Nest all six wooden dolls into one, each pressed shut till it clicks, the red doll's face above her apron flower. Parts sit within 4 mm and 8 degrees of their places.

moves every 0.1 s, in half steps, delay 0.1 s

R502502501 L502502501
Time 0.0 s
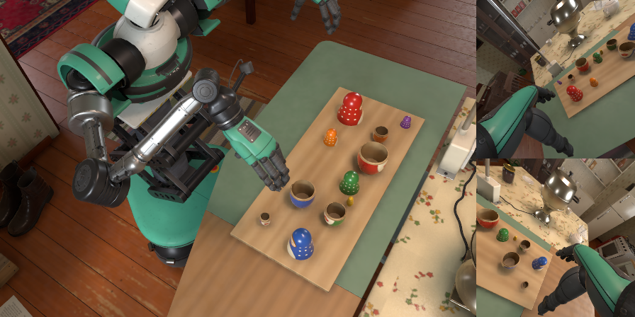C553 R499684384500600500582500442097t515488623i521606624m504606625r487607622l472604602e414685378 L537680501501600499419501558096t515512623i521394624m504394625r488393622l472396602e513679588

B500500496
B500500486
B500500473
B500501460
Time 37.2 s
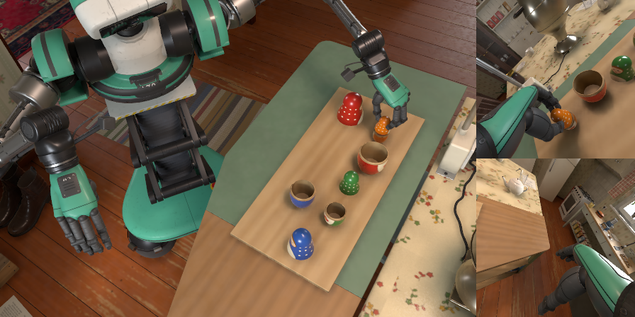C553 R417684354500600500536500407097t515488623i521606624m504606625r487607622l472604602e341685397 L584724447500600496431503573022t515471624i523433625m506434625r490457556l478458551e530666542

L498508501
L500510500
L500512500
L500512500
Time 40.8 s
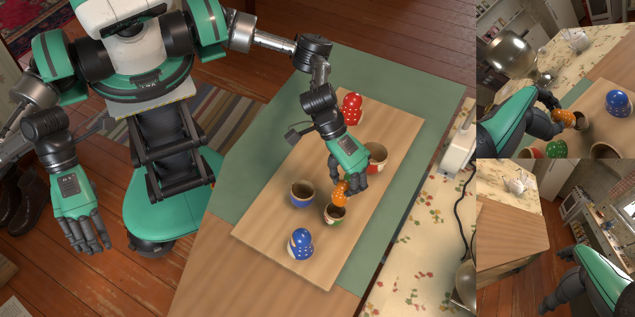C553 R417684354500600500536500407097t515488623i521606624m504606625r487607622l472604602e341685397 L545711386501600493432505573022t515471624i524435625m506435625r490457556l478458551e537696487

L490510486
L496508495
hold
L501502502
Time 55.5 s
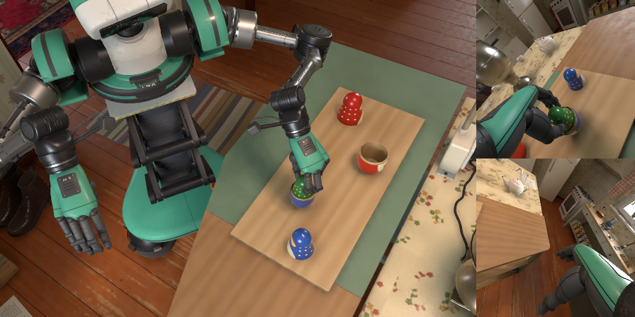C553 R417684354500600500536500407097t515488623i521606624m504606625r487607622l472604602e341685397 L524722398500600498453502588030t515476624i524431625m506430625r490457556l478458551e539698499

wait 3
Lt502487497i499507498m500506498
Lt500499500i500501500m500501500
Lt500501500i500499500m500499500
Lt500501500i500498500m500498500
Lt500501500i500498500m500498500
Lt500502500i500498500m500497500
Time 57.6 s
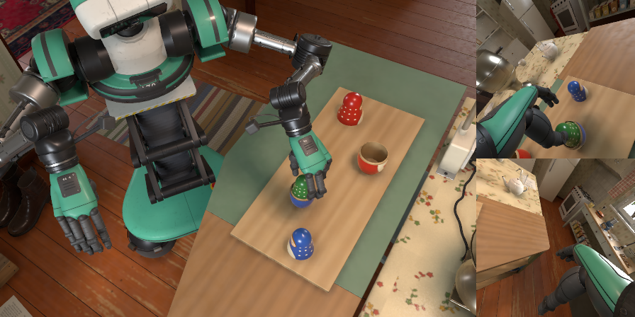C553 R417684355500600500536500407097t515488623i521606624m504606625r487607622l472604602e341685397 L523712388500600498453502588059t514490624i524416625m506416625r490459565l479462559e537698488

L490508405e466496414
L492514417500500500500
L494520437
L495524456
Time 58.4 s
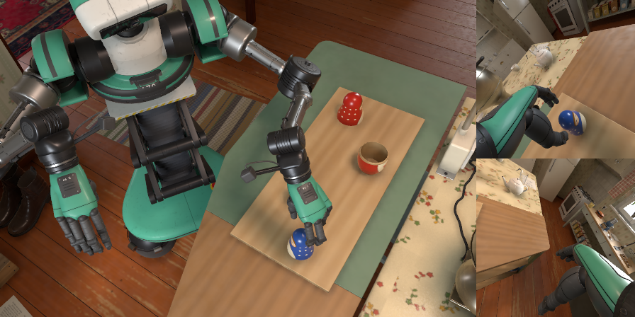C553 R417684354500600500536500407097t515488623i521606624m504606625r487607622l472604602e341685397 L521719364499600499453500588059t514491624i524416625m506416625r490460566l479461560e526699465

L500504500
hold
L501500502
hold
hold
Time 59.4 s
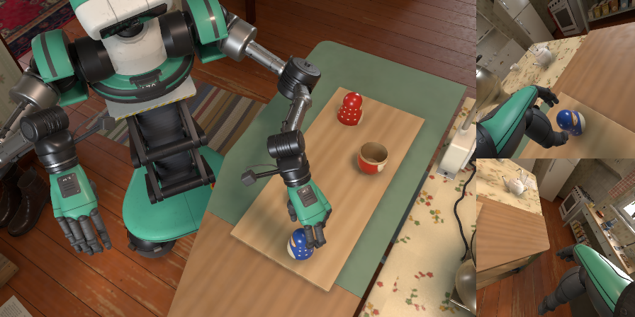C553 R417684354500600500536500407097t515488623i521606624m504606625r487607622l472604602e341685397 L521721364499600499453501588059t514491624i524416625m506416625r490460566l479461560e526700466

L499536502
L499532502
L500524500
L500514500t501497500i500503500m500503500
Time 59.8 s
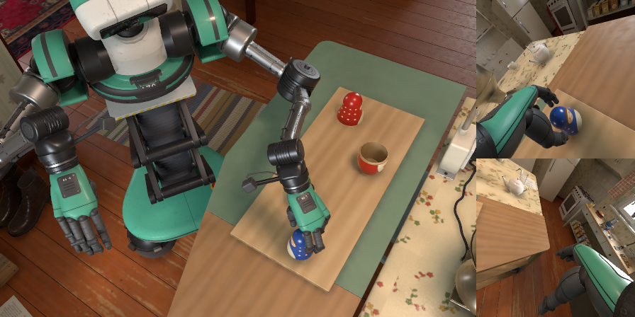C553 R417684354500600500536500407097t515488623i521606624m504606625r487607622l472604602e341685397 L521729364499600499453501588059t514491624i524416625m506416625r490460566l479461560e526703467

L500508500t501494500i500505500m500505500
L500506500m500505500
Lt500493500i500503500
Lt500499500
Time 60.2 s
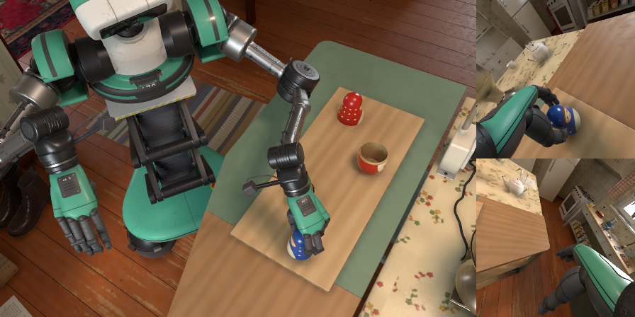C553 R417684354500600500536500407097t515488623i521606624m504606625r487607622l472604602e341685397 L521731364499600499453501588051t515486624i524421625m506420625r490460566l479461560e526704468

Lt500494499i500503500m500504499r500500499l500499499
Lt501485498i499508499m500508498r500500497l501499498
Lt502475495i499513498m500513497l501500497
Lt502474494i499514498m500513497r500500497l501500497
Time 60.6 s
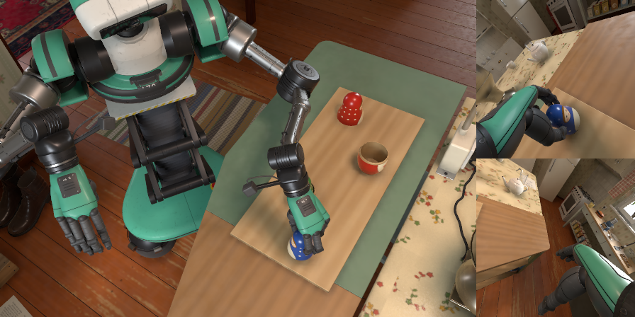C553 R417684354500600500536500407097t515488623i521606624m504606625r487607622l472604602e341685397 L521731364499600499453501588042t515481624i524423625m506424625r490460565l479461559e526705468

Lt502474493i499516498m499514497r500500497
Lt502473492i498516497r500500497l501500498
Lr500500497l500500498
Lm500513496r500500497l500500498
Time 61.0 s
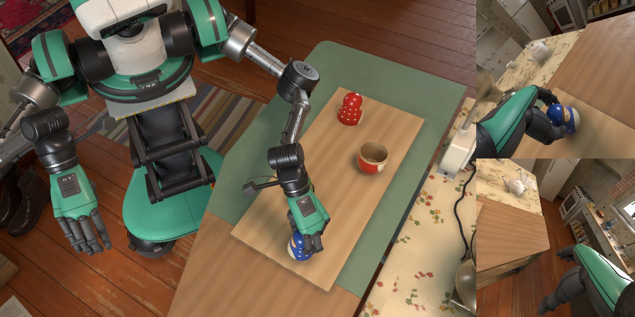C553 R417684354500600500536500407097t515488623i521606624m504606625r487607622l472604602e341685397 L521731364499600499453501588039t515479624i524425625m506426625r490460561l479461556e526705468

hold
L501498502r500499498l500499498
L501486502
L499472502
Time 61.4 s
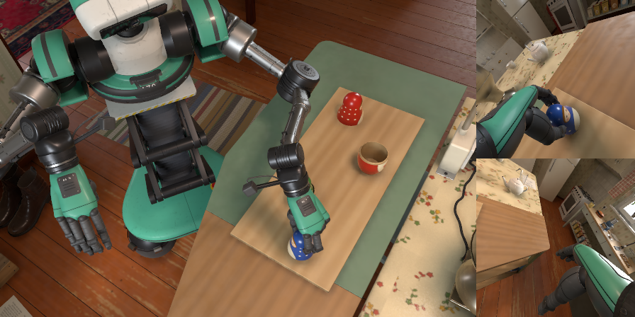C553 R417684354500600500536500407097t515488623i521606624m504606625r487607622l472604602e341685397 L521731364499600499453501588039t515479624i523425625m506426625r491460558l479460553e526704468

L499456504r499499499l500499499
L499442511
L503428524e515470508
L506422540r500499499l500499499
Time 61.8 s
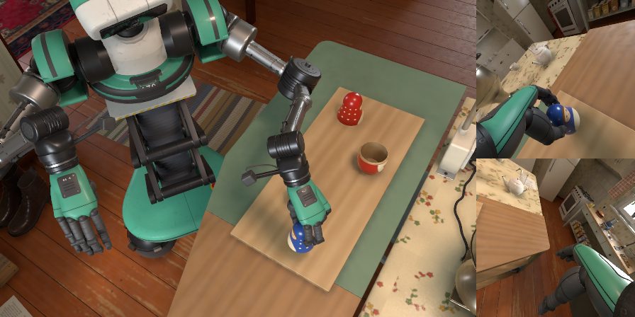C553 R417684354500600500536500407097t515488623i521606624m504606625r487607622l472604602e341685397 L521721366499600499453501588039t515479624i523425625m506426625r490459557l478459552e526702467

L507420557
L506426569
L508436581
L510448589
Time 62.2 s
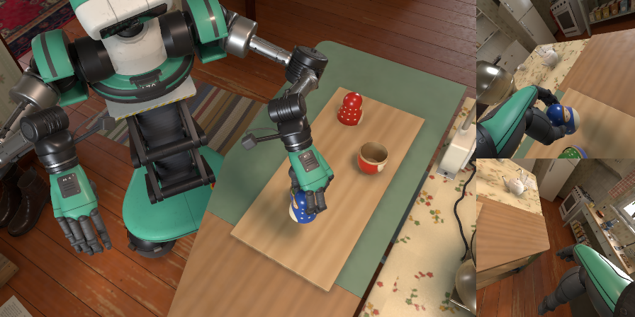C553 R417684354500600500536500407097t515488623i521606624m504606625r487607622l472604602e341685397 L522705378500600498453502588039t515479624i523425625m506426625r490458556l478458551e532696473

L511474593
L510502589
L505536559e519500576
L501558525
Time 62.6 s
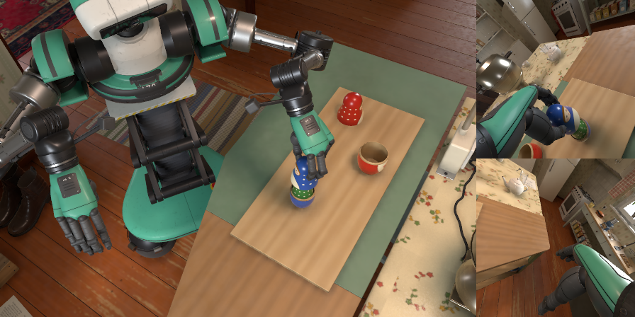C553 R417684355500600500536500407097t515488623i521606624m504606625r487607622l472604602e341685397 L525702397500600498453502588039t515479624i523425625m506426625r490458556l478458551e538695488

L499560504
L500550500
L501532502
L501520502
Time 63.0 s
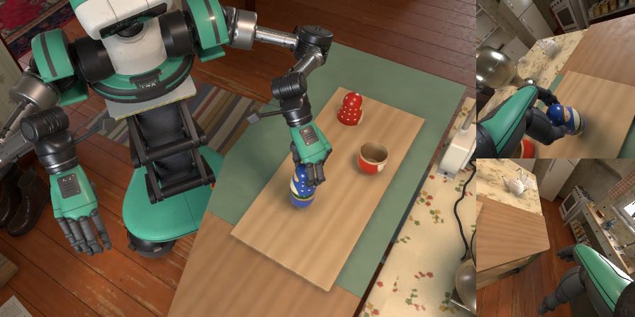C553 R417684354500600500536500407097t515488623i521606624m504606625r487607622l472604602e341685397 L525713398500600499453501588039t515479624i523425625m506426625r490458556l478458551e539696496

L500510500
L500506500
L498502501498500501500
hold
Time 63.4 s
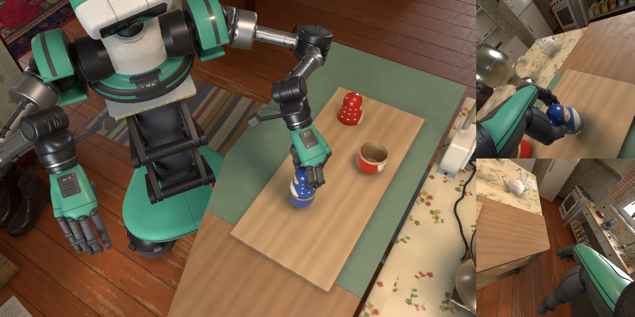C553 R417684354500600500536500407097t515488623i521606624m504606625r487607622l472604602e341685397 L525716398500600499453501588039t515479624i523425625m506426625r490458556l478458551e539697497

hold
hold
L500502500501500498500
L500506500
L498508501501500498500
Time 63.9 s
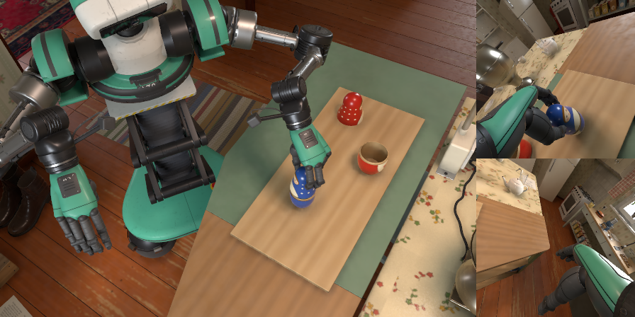C553 R417684354500600500536500407097t515488623i521606624m504606625r487607622l472604602e341685397 L525716398500600498453501588039t515479624i523425625m506426625r490458556l478458551e539697497

L498510501501500498500
L498510501
L500510500
L500512500
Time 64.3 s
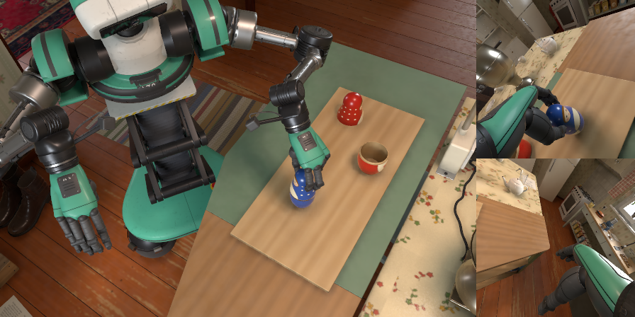C553 R417684354500600500536500407097t515488623i521606624m504606625r487607622l472604602e341685397 L524718398501600499453501588039t515479624i523425625m506426625r490458556l478458551e539698497

L501512502
L501516502
L500520500
L500524500
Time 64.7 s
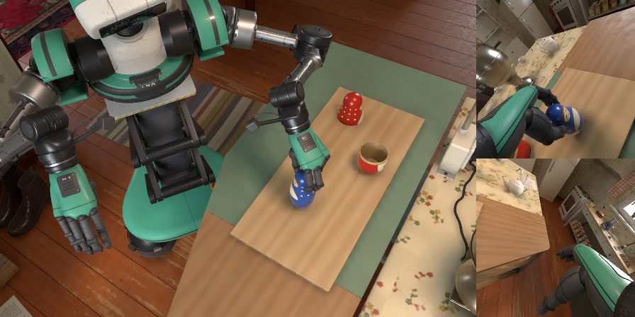C553 R417684355500600500536500407097t515488623i521606624m504606625r487607622l472604602e341685397 L524719398502600498453502588039t515479624i523425625m506426625r490458556l478458551e539698498

L500500500
hold
hold
L501502502500500500500
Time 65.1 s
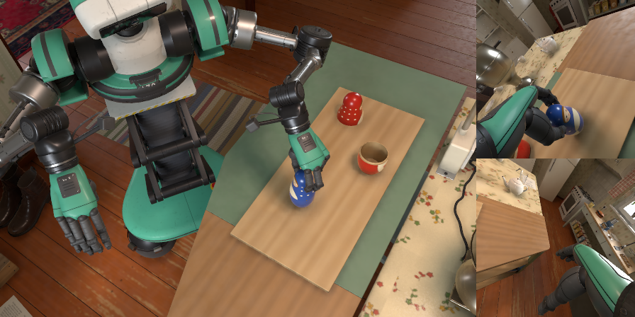C553 R417684354500600500536500407097t515488623i521606624m504606625r487607622l472604602e341685397 L524719398501600499453502588039t515480624i523425625m506426625r490458556l478458551e539698497

hold
hold
hold
L500490500
L501474502
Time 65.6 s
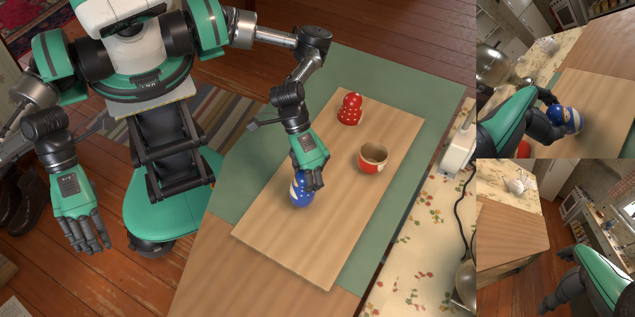C553 R417684355500600500536500407097t515488623i521606624m504606625r487607622l472604602e341685397 L524719398501600499453502588039t515480624i523425625m506426625r490458556l478458551e539698497

L510456505500498500500
L520446511500496500500
L540442521500496500500
L557444531500496500500
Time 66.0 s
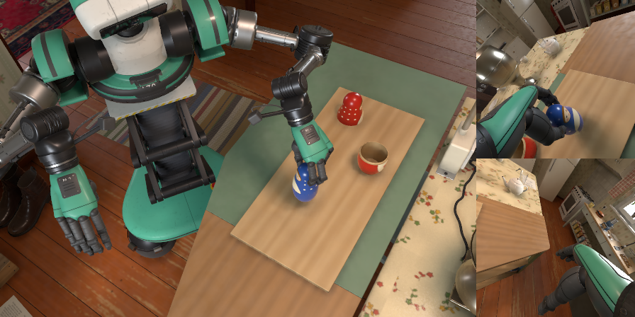C553 R417684354500600500536500407097t515488623i521606624m504606625r487607622l472604602e341685397 L527711399501600499452501588039t515480624i523425625m506426625r490458556l478458551e539696496

L572450539500494500500
L582456544498494501500
L587464547498494501500
L589472546500494500500
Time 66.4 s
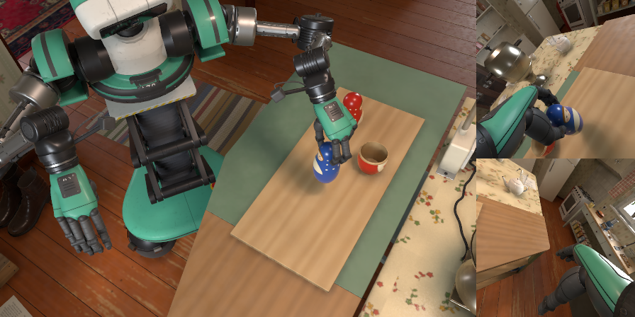C553 R417684354500600500536500407097t515488623i521606624m504606625r487607622l472604602e341685397 L541701407501600499449502586039t515480624i523425625m506426625r490458556l478458551e540690504

L589478546500494500500
L589484546499494498500
L580492543499494498500
L567496536500494500500
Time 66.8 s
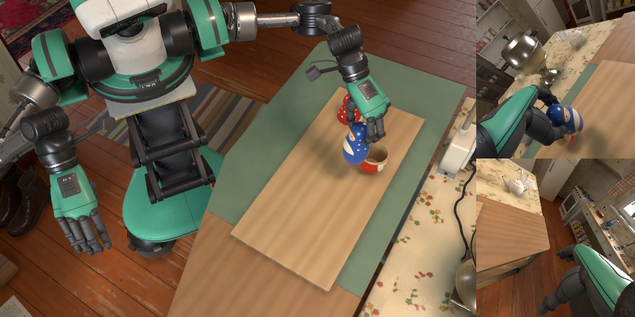C553 R417684354500600500536500407097t515488623i521606624m504606625r487607622l472604602e341685397 L560696417501600498445502583039t515480624i523425625m506426625r490458556l478458551e541685514

L550504529500496500500
L537508520
L522512512499498498500
L511512507
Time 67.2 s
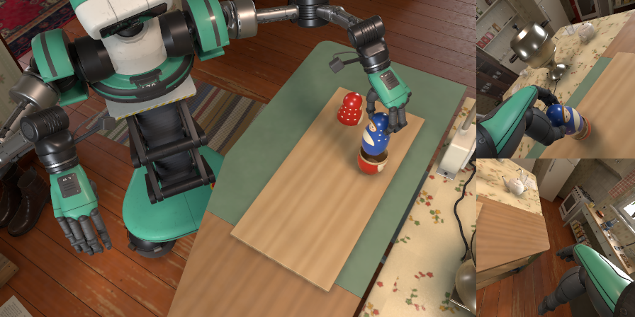C553 R417684354500600500536500407097t515488623i521606624m504606625r487607622l472604602e341685397 L572697423501600498443502582039t515480624i523425625m506426625r490458556l478458551e540682520

L501508504
L498504501
hold
L500500500
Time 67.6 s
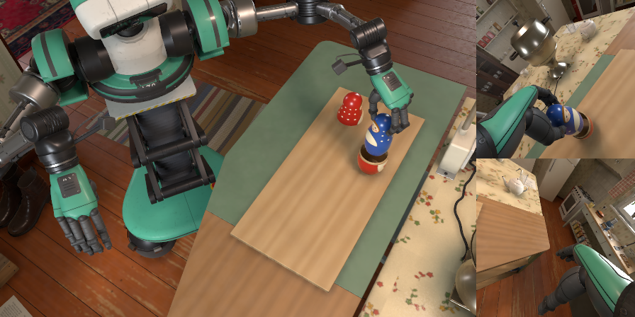C553 R417684354500600500536500407097t515488623i521606624m504606625r487607622l472604602e341685397 L574699423502600498442503582039t515480624i523425625m506426625r490458556l478458551e539681522

hold
hold
hold
L498504501499500502500
L499514502
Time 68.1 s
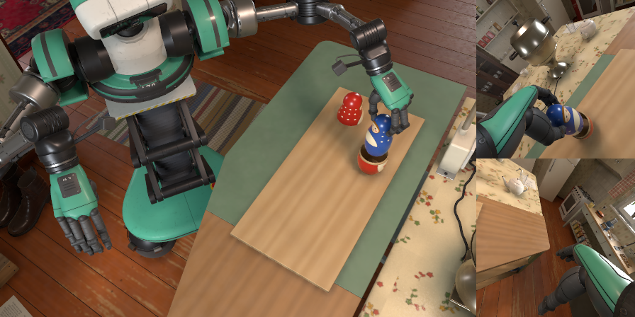C553 R417684354500600500536500407097t515488623i521606624m504606625r487607622l472604602e341685397 L574700423502600498442503582039t515480624i523425625m506426625r490458556l478458551e539681522

L501526502499500502500
L500536500
L498544501
L499550502
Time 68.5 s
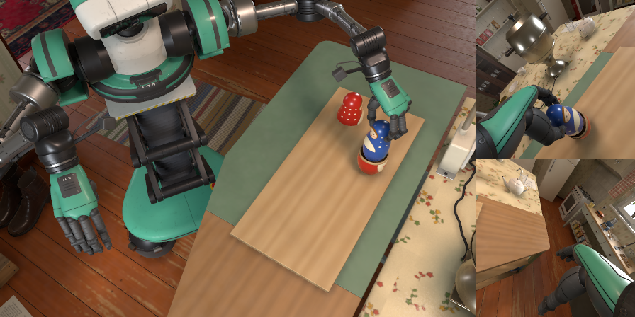C553 R417684354500600500536500407097t515488623i521606624m504606625r487607622l472604602e341685397 L574706423500600497442502582039t515480624i523425625m506426625r490458556l478458551e539680524

L501542502
L500534500
L500524500
L498516501
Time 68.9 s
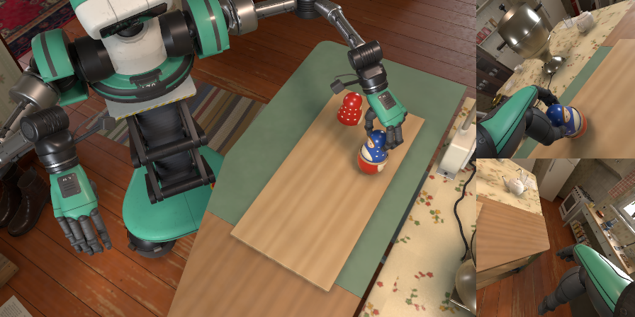C553 R417684354500600500536500407097t515488623i521606624m504606625r487607622l472604602e341685397 L574715423500600497442502582039t515480624i523425625m506426625r490458556l478458551e538678526

L499508502
L501504502
L500500500
hold
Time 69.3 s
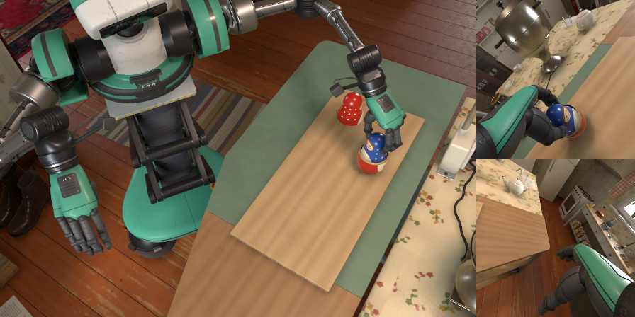C553 R417684354500600500536500407097t515488623i521606624m504606625r487607622l472604602e341685397 L574717424500600497442502582039t515480624i523425625m506426625r490458556l478458551e538677527

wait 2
Lt501486497i499507499m500507498
Lt500501500i500501500m500501500
Li500499500m500499500
Lt500501500i500498500m500498500
L498500501t500501500i500497500m500497500
